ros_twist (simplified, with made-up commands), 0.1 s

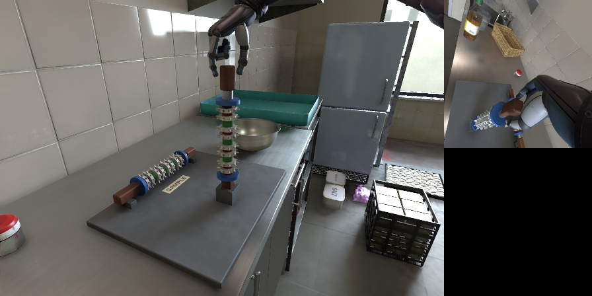R 475 -68 319, 0 -1 -100, 71 70 -1, 24, tips 12 14 104, 12 65 105, 5 37 60, -8 34 52, -18 33 48. Base. Camera 284 401 372, 37 -84 -40, -92 -40 -1

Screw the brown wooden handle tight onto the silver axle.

twist: {linear: {x: 0.000, y: 0.000, z: 0.000}, angular: {x: -0.01, y: 0.01, z: 1.84}}
gripper: {position: 0.023}
thumb: {thumb_x: 0.000, thumb_y: 0.000, thumb_z: 0.000}
index: {index_x: 0.000, index_y: 0.000, index_z: 0.000}
middle: {middle_x: 0.000, middle_y: 0.000, middle_z: 0.000}
ring: {ring_x: 0.000, ring_y: 0.000, ring_z: 0.000}
little: {little_x: 0.000, little_y: 0.000, little_z: 0.000}
cmd_vel: {linear: {x: 0.000, y: 0.000}, angular: {z: 0.00}}
